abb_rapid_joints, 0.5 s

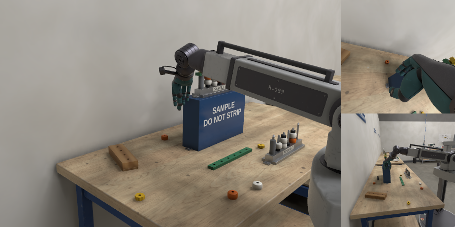R joints 21 99 84 -23 -70 39, 640 -287 212, 0 -1 -100, 53 -85 1, 44, tips 15 18 122, 21 77 123, 4 77 123, -13 78 120, -28 79 107. Torso joints 670. Base. Camera 156 858 526, 39 -88 -27, -91 -41 0
MoveAbsJ [21.0,99.4,84.1,-23.1,-69.9,39.2], vmax, fine, tool0;
g_MoveTo 43.8;
Set_thumb [14.7,18.2,122.1];
Set_index [21.0,77.1,123.0];
Set_middle [3.8,77.0,122.8];
Set_ring [-12.6,77.9,119.7];
Set_little [-27.6,78.8,107.0];
Set_torso [669.8];
Set_base [0.0,0.0,0.0];

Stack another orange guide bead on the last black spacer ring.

MoveAbsJ [20.0,91.5,182.2,-30.7,-69.3,57.5], vmax, fine, tool0;
g_MoveTo 44.0;
Set_thumb [14.8,18.2,122.1];
Set_index [21.0,77.2,123.0];
Set_ring [-12.5,78.0,119.6];
Set_little [-27.5,79.0,106.9];
Set_base [0.1,-0.1,0.0];
